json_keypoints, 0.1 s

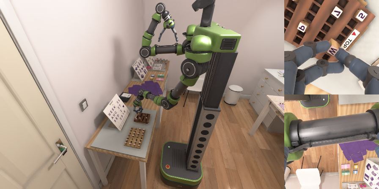R 266 -214 1587, 0 0 -100, 100 0 0, 126, tips 0 -75 146, 12 74 147, -12 74 147. L 518 -54 883, -6 1 -100, 89 46 -5, 0, tips 0 13 145, 12 -11 145, -12 11 129. Base. Camera 211 986 1831, 20 -81 -56, -98 -22 -3
{"right": {"points": [266.4, -213.9, 1707.2, 193.1, -213.9, 1587.3, 339.2, -213.9, 1587.0], "thumb": [0.0, -74.8, 145.6], "index": [11.5, 73.6, 146.7], "middle": [-11.5, 73.6, 146.7]}, "left": {"points": [524.5, -54.8, 1003.0, 526.4, -49.1, 882.7, 508.7, -58.2, 883.6], "thumb": [0.0, 13.0, 145.1], "index": [11.5, -10.5, 144.6], "middle": [-11.5, 10.5, 128.6]}, "base": [0.0, 0.0, 0.000]}

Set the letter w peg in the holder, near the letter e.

{"right": {"points": [266.5, -214.8, 1707.0, 193.3, -214.8, 1587.1, 339.4, -214.7, 1586.9]}, "left": {"points": [532.9, -95.6, 1001.2, 535.5, -90.6, 880.9, 517.8, -100.0, 881.8], "thumb": [0.0, 6.8, 142.8], "index": [11.5, -4.1, 142.0], "middle": [-11.5, 12.1, 128.3]}}
